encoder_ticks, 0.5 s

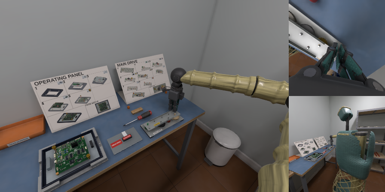R joints 104 69 73 110 94 85 6, 672 -418 54, -1 0 -100, 56 -83 -1, 8. Torso joints 590. Base. Head -20 35. Camera 133 -30 605, 77 -27 -58, -33 -94 0
3233,2837,2874,3299,3113,3010,2115,8,590,0,0,2048,1826,2452

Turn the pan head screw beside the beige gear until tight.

3251,2843,2854,3290,3115,3009,2773,0,590,0,0,2048,1826,2452
